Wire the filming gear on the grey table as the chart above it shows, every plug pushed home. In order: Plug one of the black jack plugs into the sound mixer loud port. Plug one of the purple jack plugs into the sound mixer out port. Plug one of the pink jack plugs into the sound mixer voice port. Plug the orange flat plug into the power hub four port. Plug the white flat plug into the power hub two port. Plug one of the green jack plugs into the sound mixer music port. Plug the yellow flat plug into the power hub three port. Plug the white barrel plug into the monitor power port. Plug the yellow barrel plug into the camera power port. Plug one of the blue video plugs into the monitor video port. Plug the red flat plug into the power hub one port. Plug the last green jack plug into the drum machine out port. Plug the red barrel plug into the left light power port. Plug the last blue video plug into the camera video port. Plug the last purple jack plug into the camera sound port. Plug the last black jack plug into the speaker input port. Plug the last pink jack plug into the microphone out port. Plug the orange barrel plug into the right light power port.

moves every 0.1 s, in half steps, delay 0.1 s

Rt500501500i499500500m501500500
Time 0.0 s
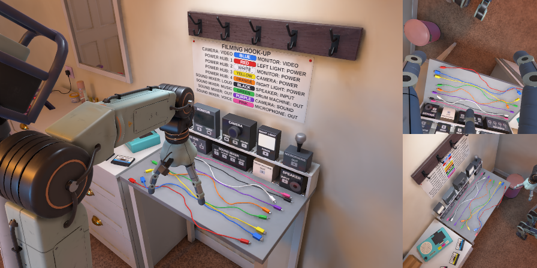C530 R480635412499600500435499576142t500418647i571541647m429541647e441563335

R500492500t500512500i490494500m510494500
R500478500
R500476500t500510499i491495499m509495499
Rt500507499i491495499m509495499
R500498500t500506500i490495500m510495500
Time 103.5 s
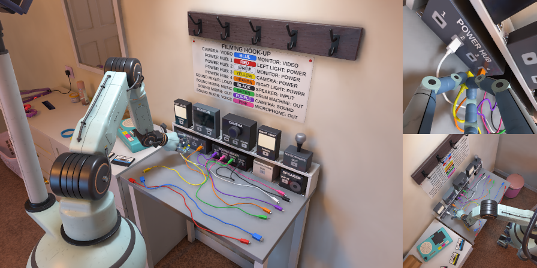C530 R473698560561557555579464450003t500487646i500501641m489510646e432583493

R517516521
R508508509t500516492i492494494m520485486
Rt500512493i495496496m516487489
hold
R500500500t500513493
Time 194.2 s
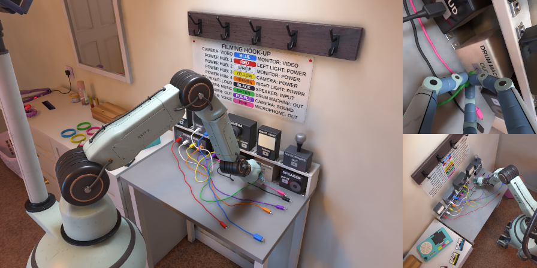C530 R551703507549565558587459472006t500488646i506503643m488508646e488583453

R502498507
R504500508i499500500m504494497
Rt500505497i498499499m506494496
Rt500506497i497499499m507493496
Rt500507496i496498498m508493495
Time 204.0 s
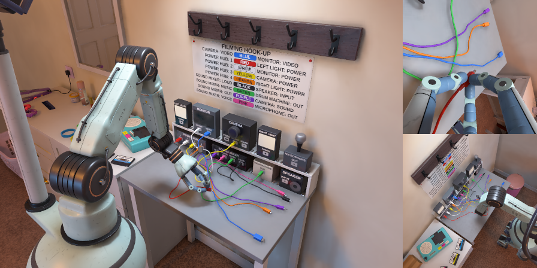C530 R495695483569565466491461408006t500487646i506504644m488507646e445570482

R460478583500462497500
R462478585500462497500
R462478585501462498500
R462478582501462498500
R462478582500462497500
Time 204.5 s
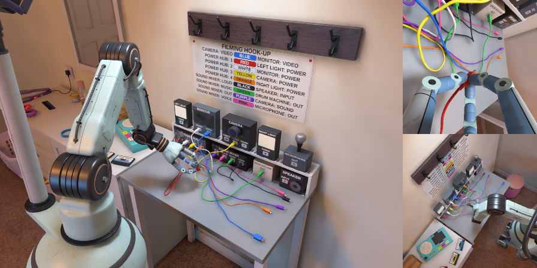C530 R485689504577563490520461410006t500487646i506504644m488507646e433567483

R462478585500462497500
R462480585501464498500i499499499
R462478585501462498500t500506498i498499499m506492497
R462478585501462498500t500505498i499499500m505493497
R462478585501462498500t500506497i498499499m506492496
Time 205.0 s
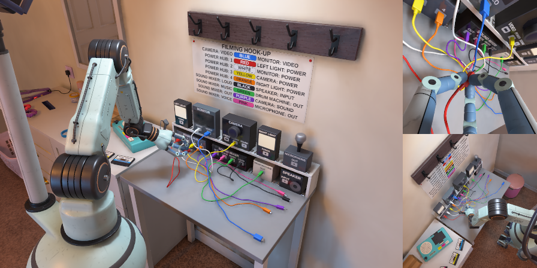C530 R473683531577561520552460424006t500487646i505503643m488507646e425565483

R464478586501462498500t500507497i498499499m507491495
R463478583503462500500t500508496i497498498m509491494
R463478583503460500500t500509496i496498497m510490493
R465478581502462497500t500510495i495497497m511489492
R469482582502464497500
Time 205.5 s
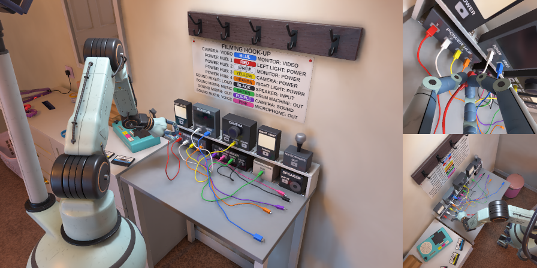C530 R462677555565559547575460447003t500487646i503502642m489507646e422564482

R475488582503466500500i497498498
R497504566502478501500
R516520548502490501500
R521524534
R517520524t500508496i500499500m509490494
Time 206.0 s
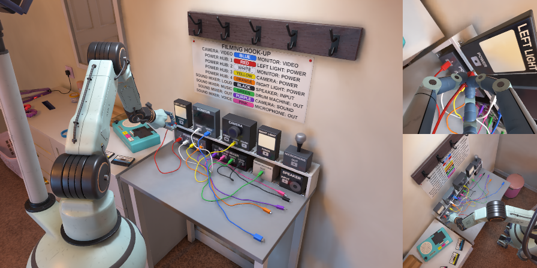C530 R458676575553558562585459466002t500487646i502501641m489507646e424569486

R511510511t500507497i501500501m507490495
Ri502501501m506491495
hold
hold
Rt500504498i503502502m504494498
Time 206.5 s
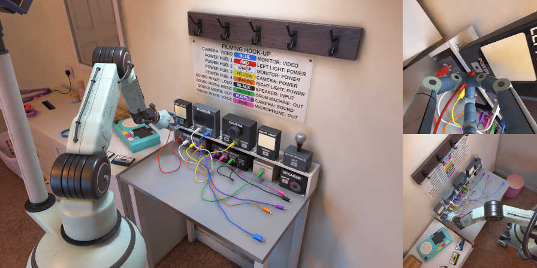C530 R461678578552558563585460466004t500487646i503502642m489507646e426572488

Rm504494497
Ri502501501
R500500500500498500500
R500498503498498499500
R504498505498496499500
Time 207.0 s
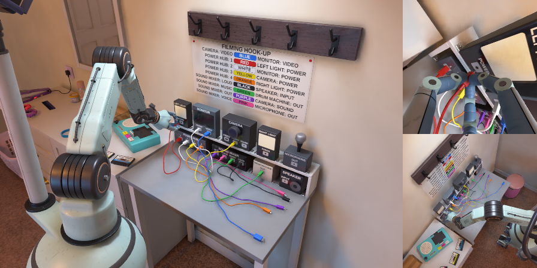C530 R461678578552558563585460467006t500487646i506503644m488507647e426572488

R502498507498496499500
R504498505500498497500
R505500504500498497500
R506504502
R506504502
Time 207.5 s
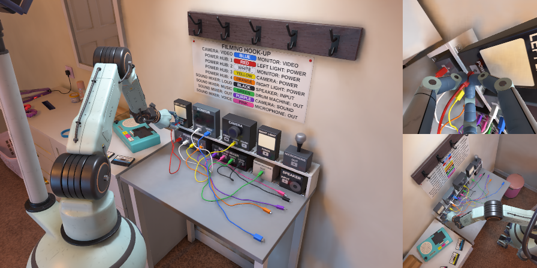C530 R461678580552557564585457469006t500487646i506503643m488507647e426572488

R506502502
R505500504
R504498505
R504498508t500506497i499499499
R505500506i497499499m506493496
